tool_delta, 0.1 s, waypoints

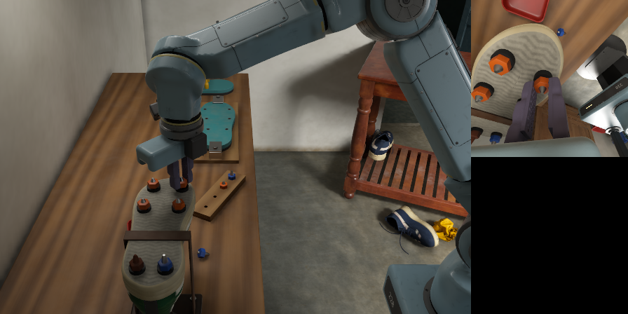R -83 474 655, 0 100 0, 70 0 71, 15. Camera 681, 0 55 83, 100 -1 0

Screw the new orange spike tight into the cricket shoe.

R496498500500500573485
